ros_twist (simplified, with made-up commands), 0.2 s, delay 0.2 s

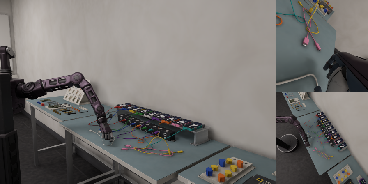R 10 -702 27, 0 0 -100, -74 -68 0, 25, tips 13 13 90, 14 66 91, 6 36 62, -8 34 55, -18 33 50. Base. Camera -1302 -1104 569, 97 16 -17, 17 -99 1

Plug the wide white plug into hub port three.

twist: {linear: {x: 0.060, y: 0.089, z: 0.089}, angular: {x: 0.00, y: -0.01, z: 0.61}}
gripper: {position: 0.026}
thumb: {thumb_x: 0.000, thumb_y: 0.000, thumb_z: 0.000}
index: {index_x: 0.000, index_y: 0.000, index_z: 0.000}
middle: {middle_x: 0.000, middle_y: 0.000, middle_z: 0.000}
ring: {ring_x: 0.000, ring_y: 0.000, ring_z: 0.000}
little: {little_x: 0.000, little_y: 0.000, little_z: 0.000}
cmd_vel: {linear: {x: 0.000, y: 0.000}, angular: {z: 0.00}}
